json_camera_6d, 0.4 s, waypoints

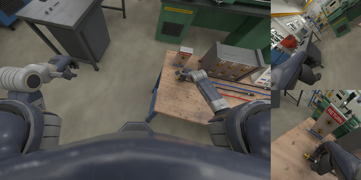R 363 -91 796, 0 41 91, 27 -88 39, 26, tips 15 26 124, 21 67 125, 4 67 125, -13 68 122, -27 69 110. L -298 -95 506, 1 21 98, 0 98 -21, 25, tips 15 -27 124, 21 -67 125, 5 -67 125, -12 -68 121, -27 -70 109. Base. Head 0 66. Camera 1575, 0 -41 -91
{"right": {"position": [0.363, -0.091, 0.796], "rotation": [-0.962, -0.250, 0.113, 0.275, -0.878, 0.392], "gripper": 0.026, "thumb": [0.015, 0.026, 0.124], "index": [0.021, 0.067, 0.125], "middle": [0.004, 0.067, 0.125], "ring": [-0.013, 0.068, 0.122], "little": [-0.027, 0.069, 0.110]}, "left": {"position": [-0.298, -0.095, 0.506], "rotation": [1.000, 0.003, -0.006, -0.004, 0.977, -0.211], "gripper": 0.025, "thumb": [0.015, -0.027, 0.124], "index": [0.021, -0.067, 0.125], "middle": [0.005, -0.067, 0.125], "ring": [-0.012, -0.068, 0.121], "little": [-0.027, -0.070, 0.109]}, "base": [0.000, 0.000, 0.000], "head": [0.000, 1.150]}

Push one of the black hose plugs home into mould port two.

{"right": {"position": [0.362, -0.085, 0.808], "rotation": [-0.962, -0.250, 0.113, 0.274, -0.879, 0.390], "gripper": 0.026, "thumb": [0.015, 0.026, 0.124], "index": [0.021, 0.067, 0.125], "middle": [0.004, 0.067, 0.125], "ring": [-0.013, 0.068, 0.122], "little": [-0.027, 0.070, 0.110]}, "left": {"position": [-0.298, -0.095, 0.505], "rotation": [1.000, 0.003, -0.006, -0.005, 0.977, -0.211], "gripper": 0.026, "thumb": [0.015, -0.027, 0.124], "index": [0.021, -0.068, 0.125], "middle": [0.005, -0.067, 0.125], "ring": [-0.013, -0.067, 0.121], "little": [-0.027, -0.069, 0.110]}, "base": [0.000, 0.000, 0.000], "head": [0.001, 1.149]}
